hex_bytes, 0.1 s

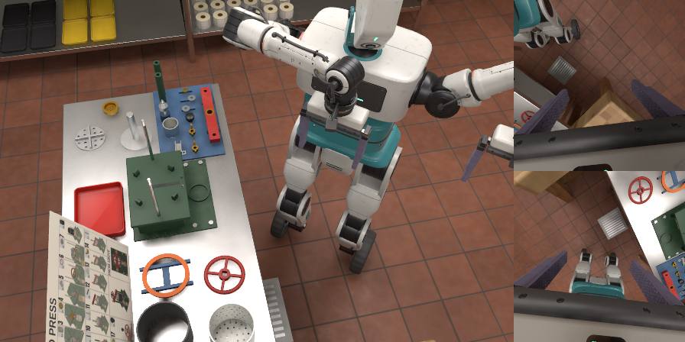R 189 998 757, 0 100 0, -89 0 45, 128. L 558 971 642, 0 100 0, 89 0 -45, 128. Base. Camera 1409, 1 82 57, 100 -1 0

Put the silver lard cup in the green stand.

8008008008008008000008008008008008008000009717F8746
